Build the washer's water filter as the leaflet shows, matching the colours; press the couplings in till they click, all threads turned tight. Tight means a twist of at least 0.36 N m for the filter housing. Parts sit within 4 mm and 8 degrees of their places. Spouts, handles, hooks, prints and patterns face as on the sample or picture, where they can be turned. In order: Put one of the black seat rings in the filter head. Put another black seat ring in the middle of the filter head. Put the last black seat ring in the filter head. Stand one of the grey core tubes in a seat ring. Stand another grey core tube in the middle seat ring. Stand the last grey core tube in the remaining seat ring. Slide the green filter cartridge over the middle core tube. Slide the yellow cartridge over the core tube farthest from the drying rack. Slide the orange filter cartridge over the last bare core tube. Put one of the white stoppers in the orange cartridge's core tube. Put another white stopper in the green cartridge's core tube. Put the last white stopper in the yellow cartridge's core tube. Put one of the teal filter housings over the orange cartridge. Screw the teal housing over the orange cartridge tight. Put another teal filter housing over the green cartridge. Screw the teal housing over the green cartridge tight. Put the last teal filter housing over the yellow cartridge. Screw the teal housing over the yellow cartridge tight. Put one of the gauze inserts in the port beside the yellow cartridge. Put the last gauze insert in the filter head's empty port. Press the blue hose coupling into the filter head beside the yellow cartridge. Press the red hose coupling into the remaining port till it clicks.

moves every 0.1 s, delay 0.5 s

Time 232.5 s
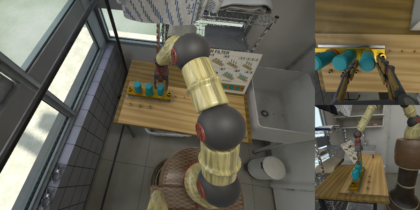C564 R507730399500600501600500498060e526582331

R501498498500552500500
R501498498500552501500
R501498498500552501500
R501498498500552501500
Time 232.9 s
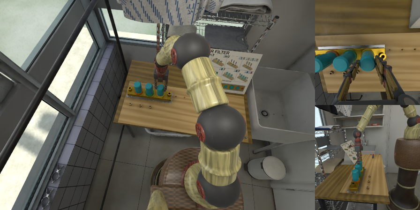C564 R507730399500600501597500476051e526582331

R501498498500552501500
R501498498500552500500
R501498498500551500500
R501498498500551501500
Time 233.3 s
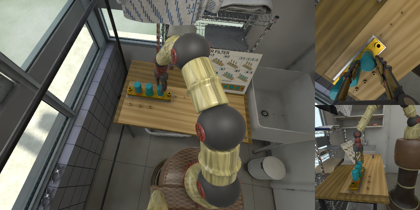C564 R507730399500600501551500414051e526582331

R501498498500552501500
R501498498500552500500
R501498499500552500500
R501498499500552500500
